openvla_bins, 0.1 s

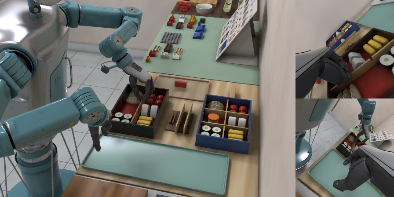R -136 121 1044, 1 83 55, 23 -54 81, 34, tips 15 13 125, 15 80 126, 6 43 74. L -21 -7 1326, 6 84 54, -97 -8 23, 7, tips 15 -36 125, 21 -57 126, 5 -58 126. Base. Camera 1590, -1 -83 -55

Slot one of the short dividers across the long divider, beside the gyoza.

128 128 128 128 128 128 90 128 128 128 128 128 128 128 128 128 128 126 127 128 128 128 18 128 128 128 128 128 128 128 128 128 128 128 128
